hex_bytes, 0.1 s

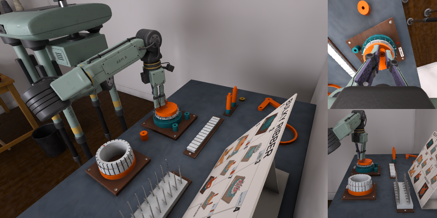R -70 405 666, 0 100 -1, -47 1 88, 13. Base. Camera 516, -6 55 83, 99 11 0

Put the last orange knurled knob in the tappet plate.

7FF80081D800800800F08800800800
